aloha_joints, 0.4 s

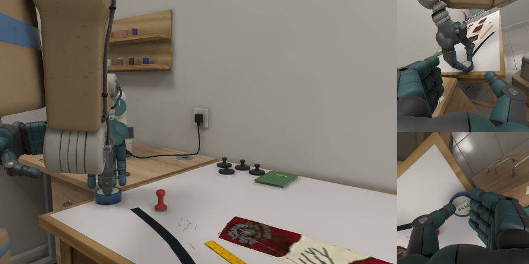R joints 11 -6 102 -6 -113 -9, 433 -188 814, 0 -1 -100, 98 19 0, 34, tips 0 -32 180, 43 28 183, 14 28 183, -14 28 183, -43 28 183. L joints 32 5 47 81 -98 -39, 483 -16 877, -28 -93 -23, -84 36 -40, 109, tips 0 69 181, 43 -66 184, 14 -66 184, -14 -66 184, -43 -66 184. Torso joints 579. Camera -464 -364 1098, 98 -9 -16, -9 -100 1
[0.567, 0.093, 0.825, 1.419, -1.717, -0.684, 0.70, 0.000, 0.069, 0.181, 0.043, -0.066, 0.184, 0.014, -0.066, 0.184, -0.014, -0.066, 0.184, -0.043, -0.066, 0.184, 0.199, -0.104, 1.788, -0.113, -1.970, -0.154, 0.21, 0.000, -0.032, 0.180, 0.043, 0.028, 0.183, 0.014, 0.028, 0.183, -0.014, 0.028, 0.183, -0.043, 0.028, 0.183, 0.579]

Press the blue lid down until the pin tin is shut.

[0.569, 0.094, 0.825, 1.419, -1.717, -0.681, 0.70, 0.000, 0.070, 0.181, 0.043, -0.066, 0.184, 0.014, -0.066, 0.184, -0.014, -0.066, 0.184, -0.043, -0.066, 0.184, 0.187, -0.102, 1.774, -0.110, -1.943, -0.154, 0.18, 0.000, -0.028, 0.179, 0.043, 0.027, 0.184, 0.014, 0.027, 0.184, -0.014, 0.027, 0.184, -0.043, 0.027, 0.184, 0.578]
